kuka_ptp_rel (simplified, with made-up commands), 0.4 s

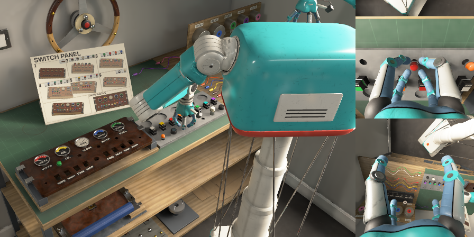R joints 80 47 -46 111 99 -113 -8, 387 -160 474, 0 0 -100, 0 100 0, 126, tips 0 -73 123, 72 0 123, 0 72 123, -72 0 123. L joints 9 41 -40 104 37 -83 32, 314 295 37, 0 0 -100, -99 17 0, 27, tips 0 21 123, 20 0 123, 0 -20 123, -20 0 123. Torso joints 679. Base. Camera -996 509 1111, 78 -11 -62, -9 -99 6

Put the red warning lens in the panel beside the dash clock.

L: PTP_REL {A1 0.19, A2 -0.27, A3 -0.12, A4 -0.47, A5 -0.09, A6 0.13, A7 -0.09}
L: GRIP(13.1)
L: SET_thumb({thumb_x 0.0, thumb_y -6.1, thumb_z 0.8})
L: SET_index({index_x -8.1, index_y 0.0, index_z 0.1})
L: SET_middle({middle_x 0.0, middle_y 9.1, middle_z 0.1})
L: SET_ring({ring_x 7.6, ring_y 0.0, ring_z 0.0})
